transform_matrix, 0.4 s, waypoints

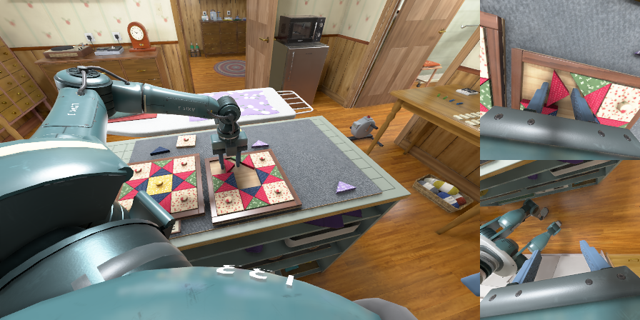R 374 -184 175, -19 13 -97, 81 -55 -23, 75. L 425 360 28, 0 1 -100, 78 -63 -1, 44. Base. Head 38 43. Camera 94 52 469, 57 46 -68, 62 -78 0
right matrix: 0.563 0.806 -0.186 0.374 0.827 -0.547 0.132 -0.184 0.004 -0.228 -0.974 0.175; gripper: 0.075
left matrix: 0.628 0.778 -0.004 0.425 0.778 -0.628 0.006 0.360 0.002 -0.007 -1.000 0.028; gripper: 0.044
base: 0.000 0.000 0.000
head: 0.671 0.750

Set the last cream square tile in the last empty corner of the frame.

left matrix: 0.621 0.782 0.054 0.424 0.784 -0.620 -0.038 0.361 0.004 0.066 -0.998 0.031
